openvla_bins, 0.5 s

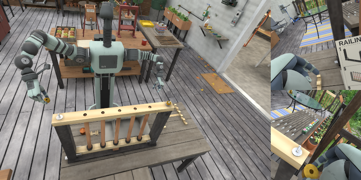R -454 51 741, 19 66 73, 22 69 -69, 13, tips 13 21 104, 12 56 105, 5 37 53, -8 36 47. L 183 -2 1301, -50 80 32, -64 -60 49, 26, tips 13 -13 105, 13 -66 105, 5 -36 62, -8 -34 55. Base. Camera 1814, 15 -72 -68

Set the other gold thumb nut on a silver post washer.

174 165 114 125 142 143 0 128 128 128 128 128 128 128 128 128 128 128 128 129 128 128 128 128 128 82 128 128 128 128 128 128 128 128 128 128 128 128 128 128 128
